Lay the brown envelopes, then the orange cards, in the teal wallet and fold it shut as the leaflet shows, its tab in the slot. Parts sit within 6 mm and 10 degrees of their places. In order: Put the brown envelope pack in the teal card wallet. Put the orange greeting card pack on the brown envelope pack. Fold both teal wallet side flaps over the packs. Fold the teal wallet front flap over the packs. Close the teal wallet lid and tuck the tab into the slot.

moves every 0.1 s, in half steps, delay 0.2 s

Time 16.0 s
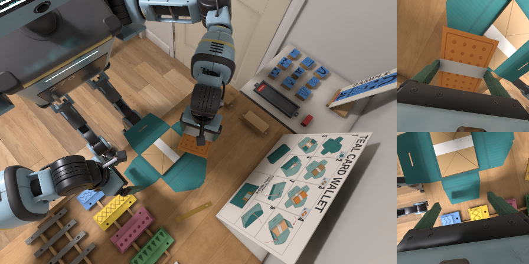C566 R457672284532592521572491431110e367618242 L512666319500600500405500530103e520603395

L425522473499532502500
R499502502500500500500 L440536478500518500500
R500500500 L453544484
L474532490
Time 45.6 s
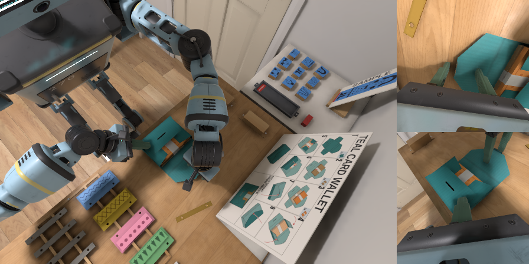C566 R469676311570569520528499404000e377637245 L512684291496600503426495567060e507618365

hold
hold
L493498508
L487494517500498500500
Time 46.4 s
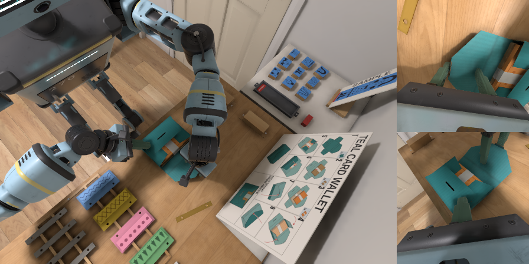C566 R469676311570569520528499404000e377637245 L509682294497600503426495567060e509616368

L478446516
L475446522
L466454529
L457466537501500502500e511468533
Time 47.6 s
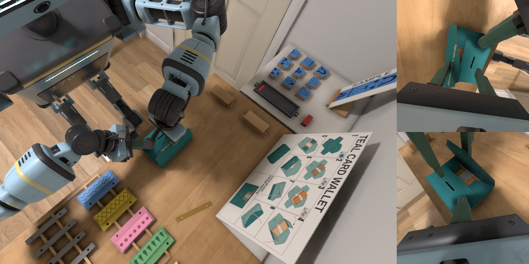C566 R469676311570569520528499404000e377637245 L484667317495600505426492567060e516602384

L489524509
L494524506
L496518505
L497514503
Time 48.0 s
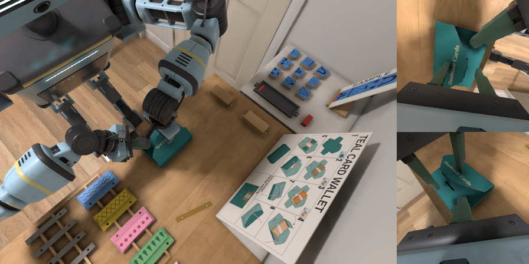C566 R469676311570569520528499404000e377637245 L481672320494600506426492567060e516603385

hold
hold
hold
L503502497
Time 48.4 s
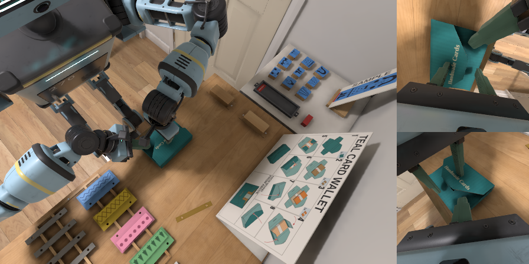C566 R469676311570569520528500404000e377637245 L480674320494600506426492567060e517604385

L506502495
L506502495
hold
hold
hold
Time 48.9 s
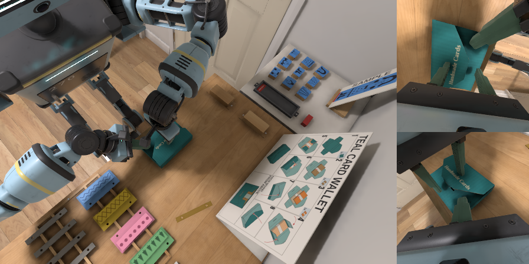C566 R469676311570569520528499404000e377637245 L480674320494600506426492567059e517604385

L503502497
L506504495
L506504495
hold
hold
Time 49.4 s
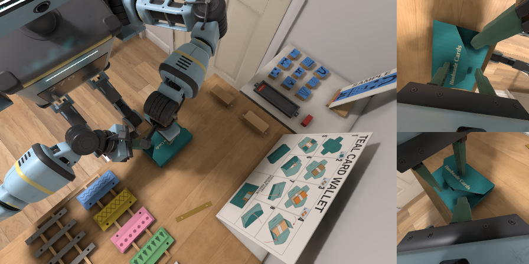C566 R469676311570569520528499404000e377637245 L481674319494600506426492567059e517605385

hold
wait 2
L501506498
L501510498
L502512499
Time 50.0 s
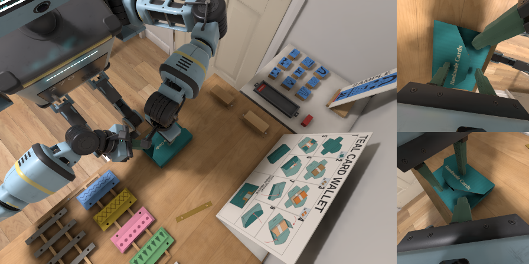C566 R469676311570569520528499404000e377637245 L481674319494600506426492567059e517605385

L502510501
L502510501
hold
hold
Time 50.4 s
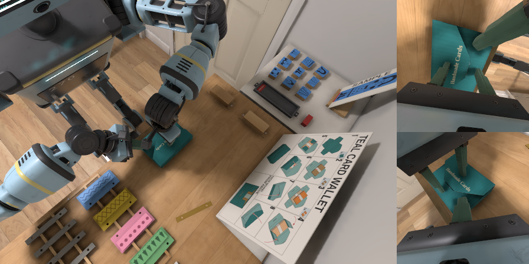C566 R469676311570569520528499404000e377637245 L481676319494600506426492567059e517606385

R494496494500500506510 L502482501
R486470485500500506540 L503458503501500502512e498478508
R475442473499500502540e467450486 L513442512e501468523
R462430461500500500540e443442483 L522440525500500500531e506470535
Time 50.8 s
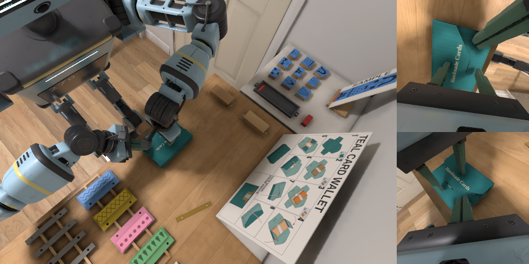C566 R468674310568570520528500404010e376636244 L481674319494600506426491567060e517605385

R452424450500498500540 L534442540e511474553
R453430448500498500540 L544444549500500500525e513478567
R470456468500500500540 L547444552e511480568
R488484490499500502535 L543446551
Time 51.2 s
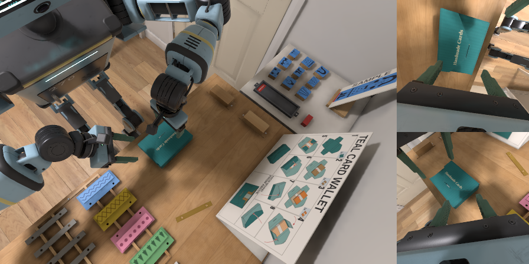C566 R460659301568570520528500404068e365625241 L487661326494600506426491567098e518599393

L528468532
L512490510
hold
hold
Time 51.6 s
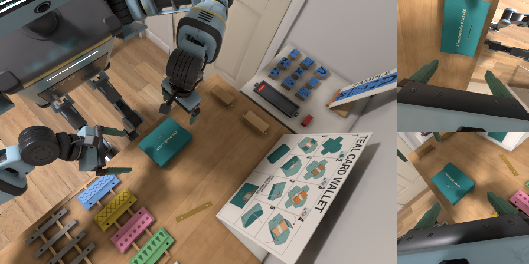C566 R457656298568571520528500404110e358621241 L495652334493600505426491567110e520596405

hold
hold
hold
hold
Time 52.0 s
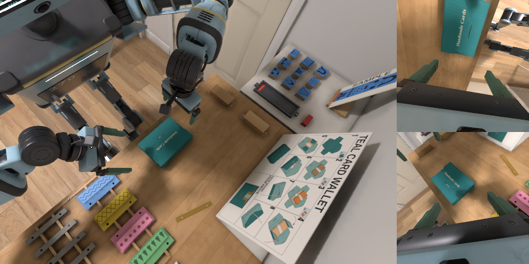C566 R457656298568571520528500404110e358621241 L495652334494600506426491567110e520596405

hold
hold
hold
hold
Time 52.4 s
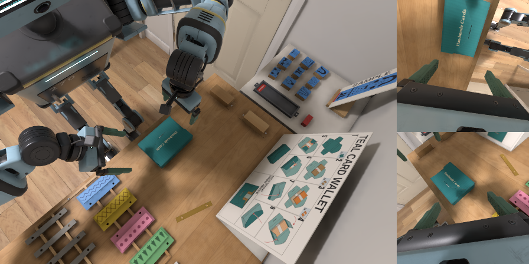C566 R457656298568571520528500404110e358621241 L495652334494600506426491567110e520596405

hold
